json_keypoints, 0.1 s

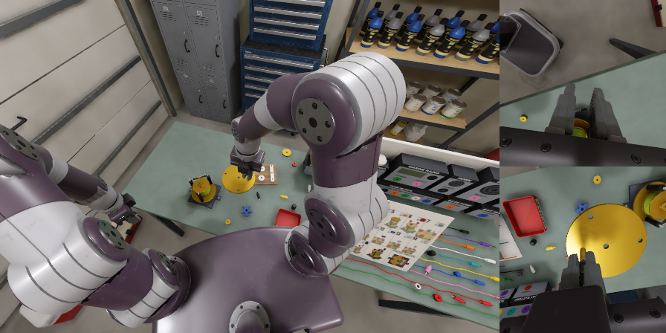R 331 -78 340, 1 0 -100, 51 86 0, 9. L 304 342 240, 0 0 -100, 87 50 0, 22. Base. Camera 10 -13 897, 53 -12 -84, -22 -98 0
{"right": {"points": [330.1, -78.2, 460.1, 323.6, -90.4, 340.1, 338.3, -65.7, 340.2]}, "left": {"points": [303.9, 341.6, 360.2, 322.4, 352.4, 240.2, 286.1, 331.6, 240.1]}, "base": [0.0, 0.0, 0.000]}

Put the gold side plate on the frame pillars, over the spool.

{"right": {"points": [336.5, -66.9, 448.5, 332.3, -75.0, 328.4, 342.5, -57.8, 328.6]}, "left": {"points": [303.8, 340.0, 360.6, 322.3, 351.0, 240.7, 286.0, 330.3, 240.5]}}
